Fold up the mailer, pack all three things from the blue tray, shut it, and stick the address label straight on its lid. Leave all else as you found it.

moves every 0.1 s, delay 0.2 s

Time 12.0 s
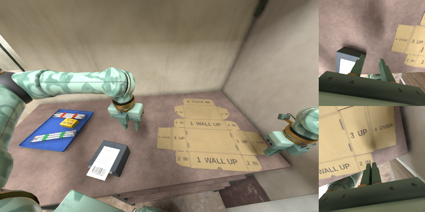C543 R618615296500600499600500495000e635545229 L473596315499600500599501486031e400541309 E515543

R504502500 L541523485500498500500
L541524486500498499489
L542523487500497499500
L541523486500497499490e544518506
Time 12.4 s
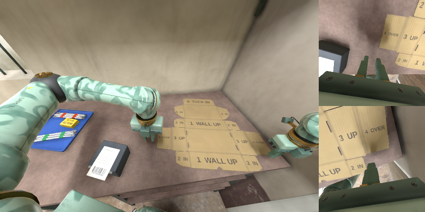C543 R623619296500600500600500495000e636546228 L494608308500600500600500490010e423548319 E515543

L539522487500498500500e542520502
L535520489501498500500
L524513493
L511506496500499499500
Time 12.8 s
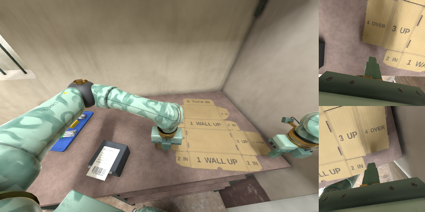C543 R623619296501600500600499495000e636546228 L509616303499600500600501493000e438554321 E515543

hold
hold
hold
hold
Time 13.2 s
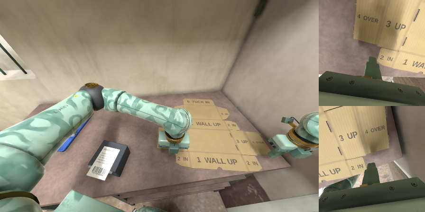C543 R623619296501600500600499495000e636546228 L514619302500600500600500495000e445556320 E515543

R498512498500501500500 L501512502
R495525496 L503524503500501500500
R494528496 L504527502
R495524498500500501500 L505523500
R493518499 L506516499
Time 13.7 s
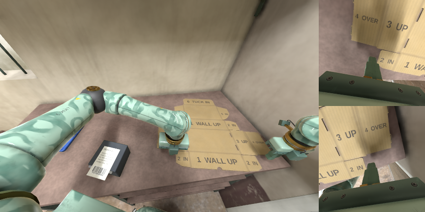C543 R622624295501600500600499494000e636548228 L514624303500600500600500494000e445560319 E516543

R492511500 L508509499
R491505500 L508505499
R490505501 L509504499
R492506501
